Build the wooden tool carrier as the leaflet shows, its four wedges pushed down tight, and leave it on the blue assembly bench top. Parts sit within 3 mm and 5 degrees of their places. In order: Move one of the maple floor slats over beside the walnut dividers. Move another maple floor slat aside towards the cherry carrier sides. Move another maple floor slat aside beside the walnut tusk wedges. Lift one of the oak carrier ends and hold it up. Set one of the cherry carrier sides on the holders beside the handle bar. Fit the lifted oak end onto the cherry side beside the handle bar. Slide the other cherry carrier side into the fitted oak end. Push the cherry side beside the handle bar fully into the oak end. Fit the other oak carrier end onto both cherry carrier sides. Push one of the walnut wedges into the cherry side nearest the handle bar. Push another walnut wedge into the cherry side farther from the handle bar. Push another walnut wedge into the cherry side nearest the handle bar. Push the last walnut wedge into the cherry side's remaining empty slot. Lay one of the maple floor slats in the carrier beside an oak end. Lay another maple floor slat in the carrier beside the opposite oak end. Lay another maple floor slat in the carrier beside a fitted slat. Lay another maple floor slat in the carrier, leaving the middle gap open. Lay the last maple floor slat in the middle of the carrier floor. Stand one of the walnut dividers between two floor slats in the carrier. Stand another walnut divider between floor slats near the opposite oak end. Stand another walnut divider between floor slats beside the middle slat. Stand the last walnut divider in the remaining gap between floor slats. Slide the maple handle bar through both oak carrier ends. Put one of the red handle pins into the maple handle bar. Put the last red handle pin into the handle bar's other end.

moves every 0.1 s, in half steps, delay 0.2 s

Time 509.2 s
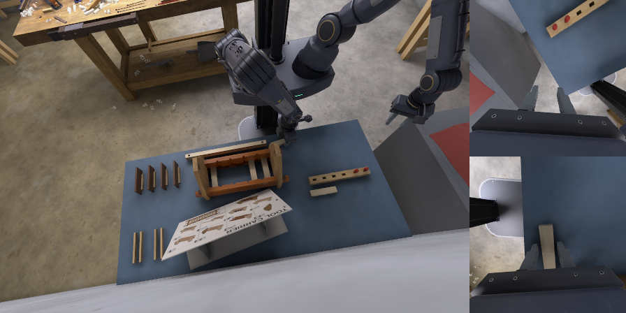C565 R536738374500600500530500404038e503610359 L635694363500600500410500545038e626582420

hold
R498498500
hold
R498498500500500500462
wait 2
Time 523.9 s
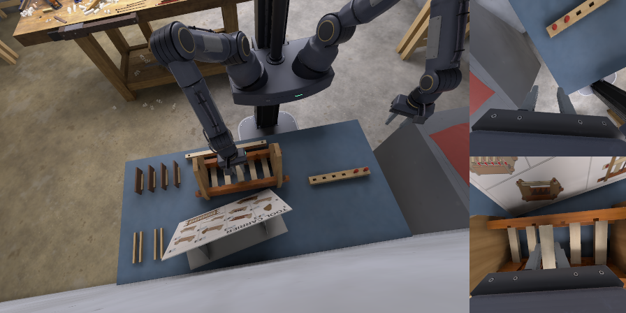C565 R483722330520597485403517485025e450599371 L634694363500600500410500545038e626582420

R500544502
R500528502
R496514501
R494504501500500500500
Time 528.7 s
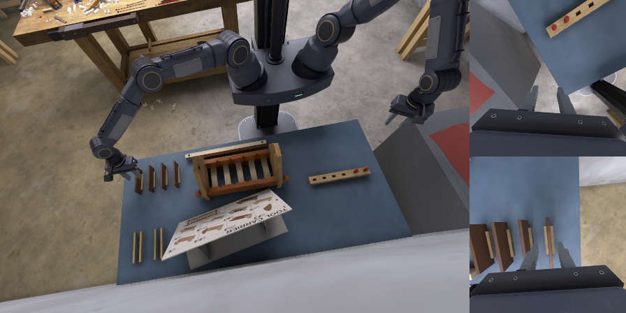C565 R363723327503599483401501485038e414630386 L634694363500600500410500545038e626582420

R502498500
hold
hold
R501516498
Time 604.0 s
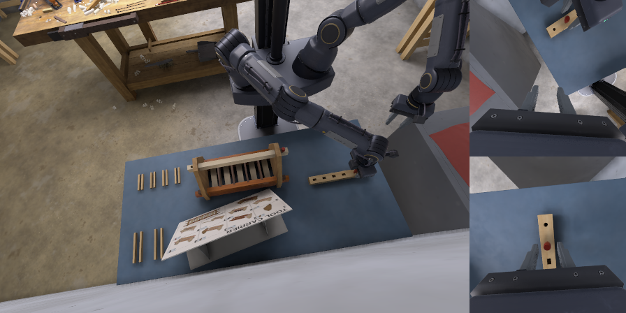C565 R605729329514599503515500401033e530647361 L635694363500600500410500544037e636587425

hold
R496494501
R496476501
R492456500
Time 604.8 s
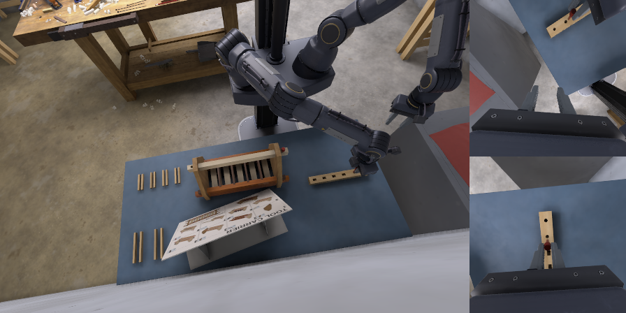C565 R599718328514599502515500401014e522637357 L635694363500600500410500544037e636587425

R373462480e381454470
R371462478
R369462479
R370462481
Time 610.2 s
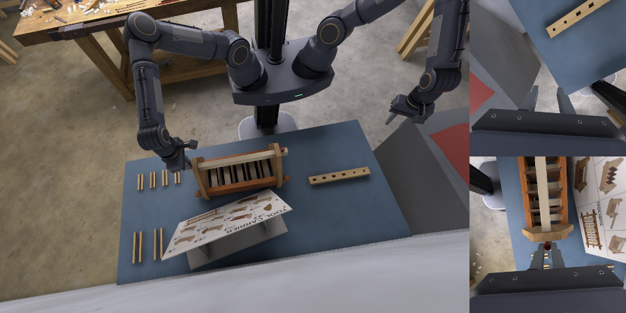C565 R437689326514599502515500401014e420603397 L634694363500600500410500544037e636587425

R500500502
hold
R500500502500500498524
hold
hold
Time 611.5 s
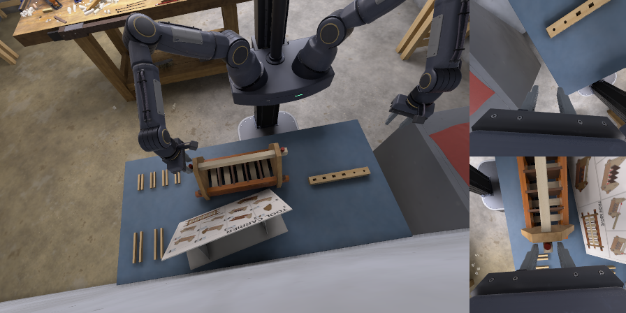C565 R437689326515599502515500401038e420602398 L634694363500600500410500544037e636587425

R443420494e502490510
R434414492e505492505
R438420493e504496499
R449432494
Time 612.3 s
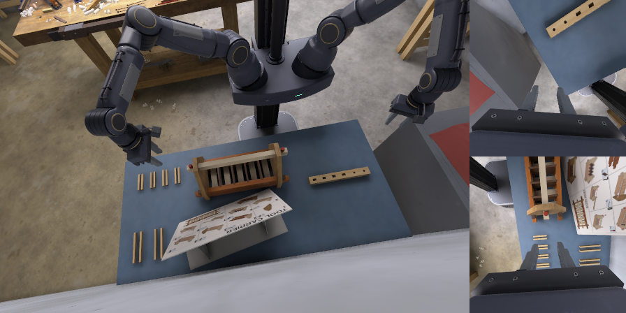C565 R418662323515599502515500401038e421600399 L634694363500600500410500544037e636587425

hold
hold
hold
hold
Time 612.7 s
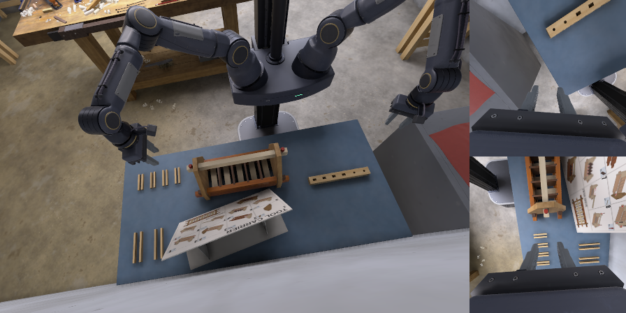C565 R417661323515599502515500401038e421600399 L634694363500600500410500544037e636587425

hold
hold
hold
hold
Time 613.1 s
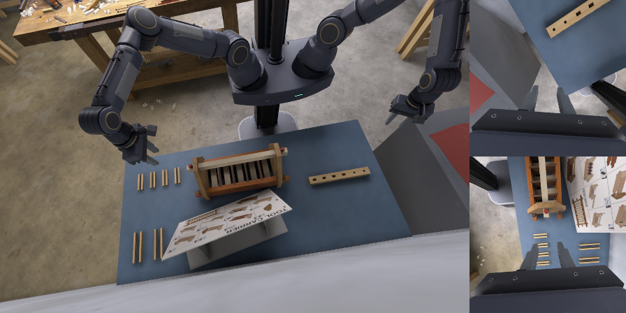C565 R417661323515599502515500401038e421600399 L634694363500600500410500544037e636587425

hold
hold
hold
hold
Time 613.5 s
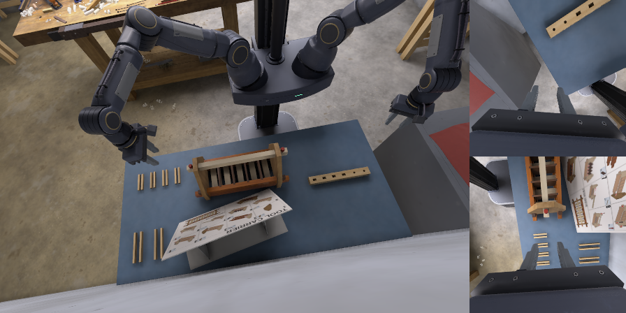C565 R417661323515599502515500401038e421600399 L634694363500600500410500544037e636587425

done
